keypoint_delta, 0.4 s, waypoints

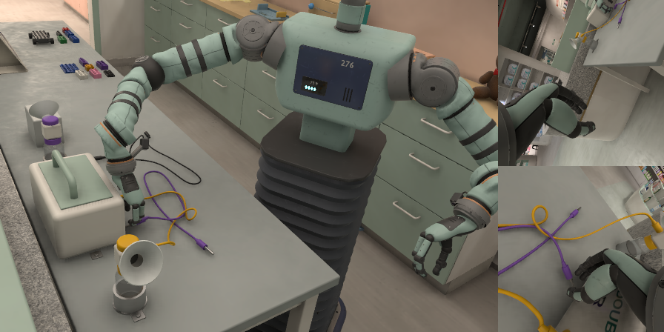R -208 668 864, -18 96 24, 58 29 -76, 24, tips 13 21 104, 17 58 106, 4 58 105. L 403 558 632, -7 94 -33, 94 17 30, 26, tips 13 -20 104, 18 -58 105, 3 -59 105. Base. Camera 708, 6 51 86, 99 -11 0

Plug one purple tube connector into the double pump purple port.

R492500529567523456543499448t500500500i500501500m500500500 L500500500504500502495499499t500501500i500500500m500500500 B500500500
